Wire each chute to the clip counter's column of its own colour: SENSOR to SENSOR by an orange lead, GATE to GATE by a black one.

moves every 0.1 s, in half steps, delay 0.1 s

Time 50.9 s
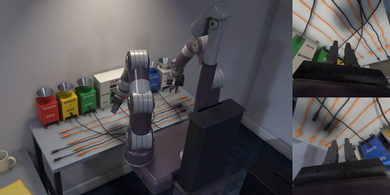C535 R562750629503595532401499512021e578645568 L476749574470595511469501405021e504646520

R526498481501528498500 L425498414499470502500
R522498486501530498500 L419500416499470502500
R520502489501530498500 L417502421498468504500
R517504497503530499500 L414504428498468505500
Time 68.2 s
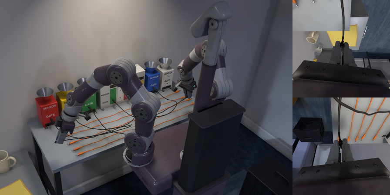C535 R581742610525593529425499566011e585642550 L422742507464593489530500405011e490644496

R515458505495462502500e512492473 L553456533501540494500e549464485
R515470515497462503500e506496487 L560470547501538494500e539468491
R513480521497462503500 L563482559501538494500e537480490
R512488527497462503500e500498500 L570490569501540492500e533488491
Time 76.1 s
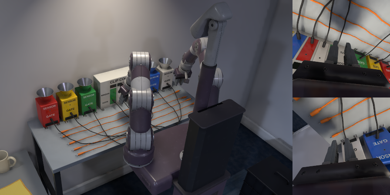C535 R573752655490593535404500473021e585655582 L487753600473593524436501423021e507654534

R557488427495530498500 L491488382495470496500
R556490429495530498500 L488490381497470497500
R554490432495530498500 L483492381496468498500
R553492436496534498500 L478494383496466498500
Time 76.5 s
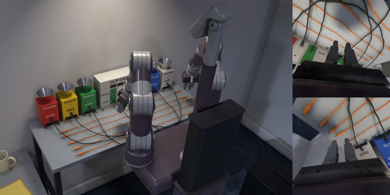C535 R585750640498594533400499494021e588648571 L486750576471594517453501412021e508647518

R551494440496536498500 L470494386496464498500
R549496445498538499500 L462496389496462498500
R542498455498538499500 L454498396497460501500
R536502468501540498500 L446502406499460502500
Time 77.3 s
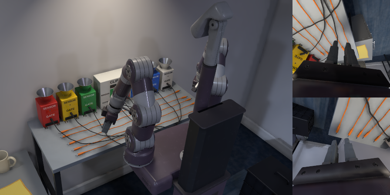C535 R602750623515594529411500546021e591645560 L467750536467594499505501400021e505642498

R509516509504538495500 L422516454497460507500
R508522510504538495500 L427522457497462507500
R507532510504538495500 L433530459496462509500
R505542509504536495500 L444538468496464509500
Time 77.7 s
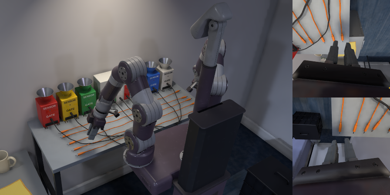C535 R604754625525593526428500569021e590649565 L451754526466593488533500406021e498645501

R502548505504532495500 L463544479497468507500
R502540501503522497500 L479538488498478505500
R501520498
R501504498 L499504497499498502500
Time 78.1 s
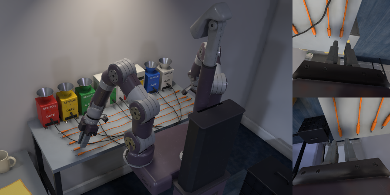C535 R605763627534592522445500583021e588656572 L442763521466592478553500415021e489652508

hold
hold
hold
hold
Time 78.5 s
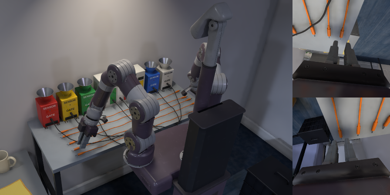C535 R605764627534591522445500584021e588657572 L442763521465591478554500416021e489653508

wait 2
R506524501 L502524501
R510546502 L501550503500498500500
R506550501501502498500 L501554503
R501540498 L502542501
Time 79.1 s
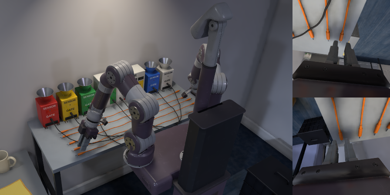C535 R606769627534592522445500584021e588660575 L442768522466591477555500416021e487656511

R499528497500500500500 L501530498
R501518498 L502520496
R501510498 L501510498
hold
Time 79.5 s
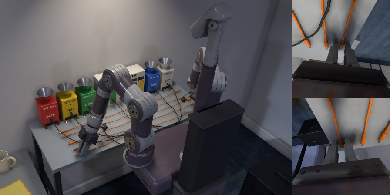C535 R606776627534591522446500584020e588665578 L442776522466591477555500416021e484661514

hold
R501504498500500500479 L501502498501500498480
hold
hold
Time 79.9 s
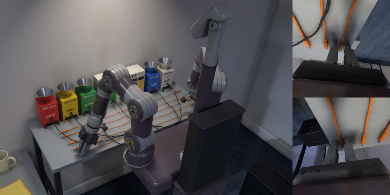C535 R606776627534591522446500584021e588665578 L442776522466591478555500416010e484661513

hold
hold
hold
hold
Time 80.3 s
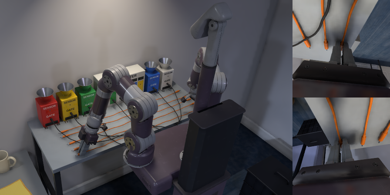C535 R606776627534591523446499584010e588665577 L442776522466591478555500416010e484661513

hold
hold
hold
R502472496498498499500 L505468498500502500500
R500436496498496499500 L509432500500504500500
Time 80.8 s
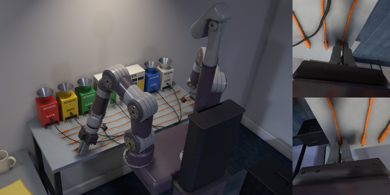C535 R606775627534591522446500584009e588665577 L442776522466591478555500416010e484661513

R495406491499490502500 L511404500501510498500
R492394488498484504500 L513394501500516496500
R486390487497476503500 L515392505500524496500
R478394486496470505500 L516396509502530495500
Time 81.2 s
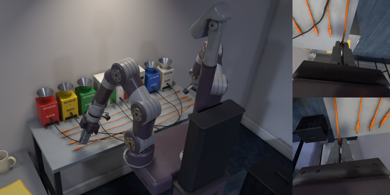C535 R604756625531592525438500578009e588653568 L444755523465592482546501411010e493649505

R461412480496466505500 L517412516502534495500
R442432474494462504500 L516432523501538494500
R424450470494460504500 L514450528501538494500
R411462469494462504500 L511464534501538494500
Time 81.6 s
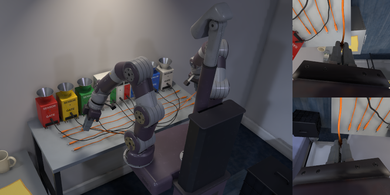C535 R595739621522593529420500560009e588643552 L448739526465593492522500402010e505641494

R402472465494462504500 L510474537501540494500
R396480462494460504500 L511480540501540494500
R392486463494460504500 L511484540500540496500
R388490461496460505500 L510488542502540496500
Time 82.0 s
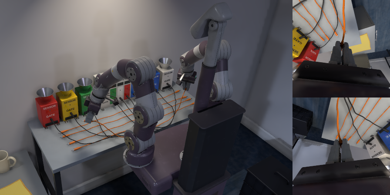C535 R574733614513594531407501536009e588641544 L450733534467595501494500400010e507639491

R389494464496462505500e498500495 L507492543502538496500e486484516
R388496465494462504500 L506496544500538496500
R384498470495460502500 L505500548500540496500
R384502474497460503500 L502502549501538498500
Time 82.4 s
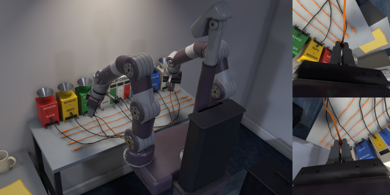C535 R551732607504595531400501509009e586641544 L452732543471595509467499406010e505637494

R385504477498460504500 L498502554503538499500
R385508483500460504500 L496506557502538501500
R385514492503462503500 L492512562504538502500
R385520501503462503500 L487520569505538504500
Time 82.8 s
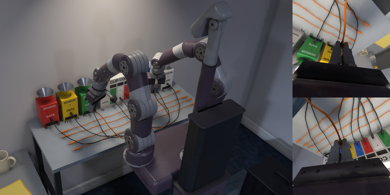C535 R526734603495595530402501481009e577643549 L451733555475595517442499419010e501638500

R388526515506464505500 L482526575506536505500
R394530527508466506500 L476532579508534506500
R400534536510468507500 L470536581510530507500
R411536543509472509500 L467536579512526508500
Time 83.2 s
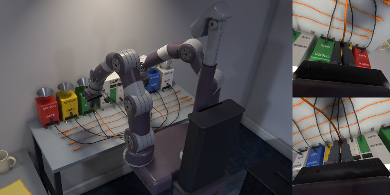C535 R503739608486594532410501457009e562648556 L447740571478594526423500436010e493642511

R432534544509480509500 L470532568510518507500
R456526539507488508500 L475526550508512506500
R479512523 L486512527
R494502508 L496502509
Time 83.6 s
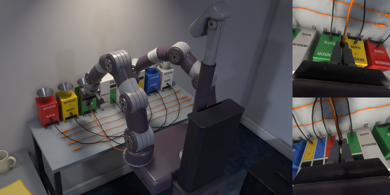C535 R490746616478591534416500446009e552656563 L441747584478591534416500446010e486649521

hold
hold
hold
hold
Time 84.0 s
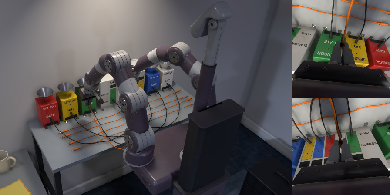C535 R490746617477591535416500446009e551657564 L440747585478591535416500446010e485650522

hold
R480504487 L520504513
R460510478 L538510528
R454518480 L536516532
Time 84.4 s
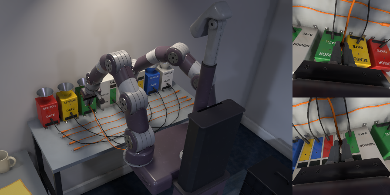C535 R487747615478591535416500446009e550657564 L443748587478591535416500446010e485650523

R463520490 L526520529
R473518501 L513518525
R484512511 L499510522
R491504511 L493504515
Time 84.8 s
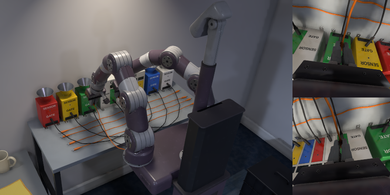C535 R480751614478591535416500446009e544662565 L447752593478591534416500446010e487653528

R492498512 L494498513
R495498511 L495498511
R496498509 L495496511
R492498512 L492498512
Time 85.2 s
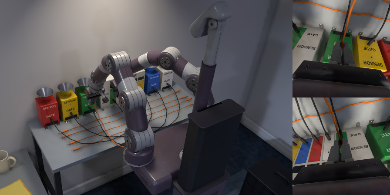C535 R478752617478591535416500446009e542664566 L445752596478591535416500446010e485655530

R492498514 L492498514
hold
R497498507
R498498504 L498498504
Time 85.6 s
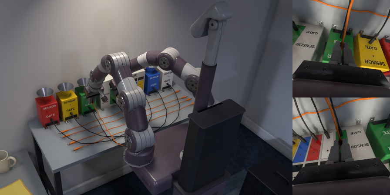C535 R477752619478591534416500446009e541666568 L444752598478591534416500446010e484656532

hold
R498498504 L498498504
R492498512 L492496512
R487496520 L488496521
R486496522 L486496522
